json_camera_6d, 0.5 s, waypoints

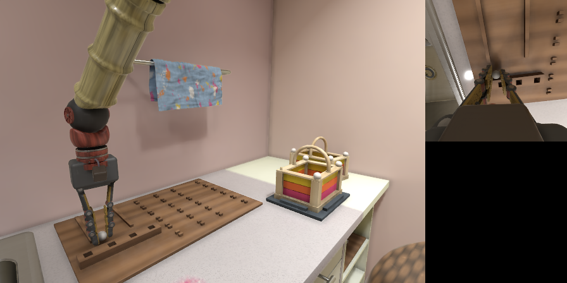R -266 213 533, 1 98 19, 79 -12 60, 20. Base. Camera 351, -1 -98 -18
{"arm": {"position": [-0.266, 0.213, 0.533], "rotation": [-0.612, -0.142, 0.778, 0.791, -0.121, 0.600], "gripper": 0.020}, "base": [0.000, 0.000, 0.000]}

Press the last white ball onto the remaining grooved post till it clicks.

{"arm": {"position": [-0.197, 0.139, 0.555], "rotation": [-0.556, -0.145, 0.819, 0.831, -0.110, 0.545], "gripper": 0.009}, "base": [0.000, 0.000, 0.000]}
